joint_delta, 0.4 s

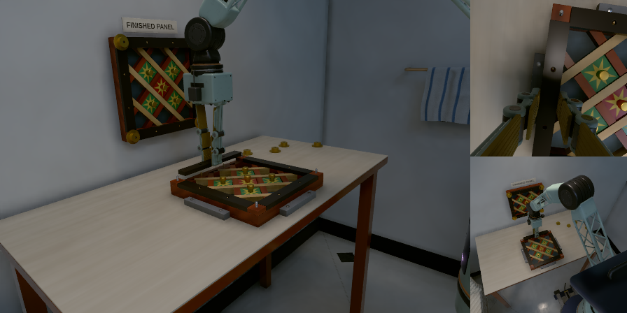R joints -17 38 103 0 39 -73, 769 222 77, 0 0 -100, -100 0 0, 29. Torso joints 23. Base. Camera 92 876 359, 64 -71 -29, -75 -66 -3

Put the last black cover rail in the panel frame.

R500507503498490501472 B500500500
